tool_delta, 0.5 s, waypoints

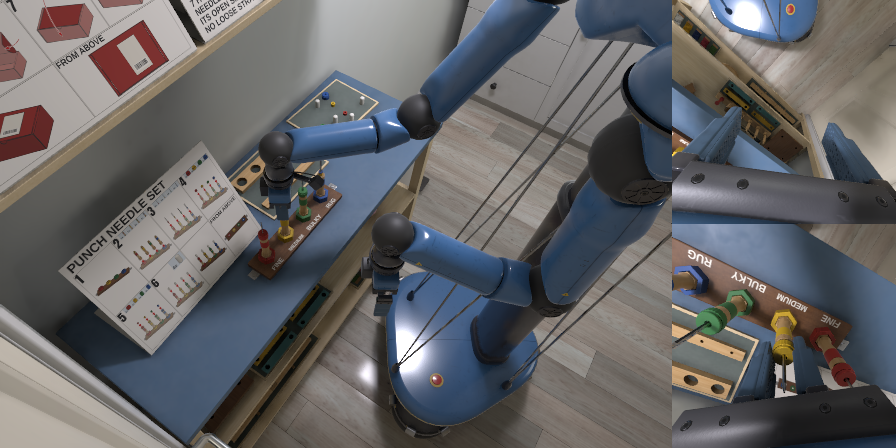R -103 1009 702, 0 100 0, 2 0 -100, 24. L 121 960 466, 0 100 0, -1 0 -100, 94. Base. Camera 1143, 2 84 55, 100 -3 0

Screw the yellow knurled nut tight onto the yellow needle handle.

R501499500500499626488 L500500500500500500500 B500500500
